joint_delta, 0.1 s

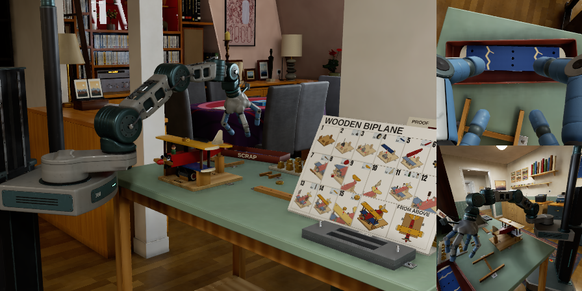R joints -28 -32 52 44 -6 56 134, 509 642 140, 19 44 -88, 40 -85 -34, 89, tips 0 -54 157, 53 0 157, 0 54 157, -53 0 157. Torso joints 556. Base. Camera 850 -1364 470, -21 96 -20, 98 22 0

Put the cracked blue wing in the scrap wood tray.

R479522451491490610510501t500500500i500500500m500500500r500500500 B500500500
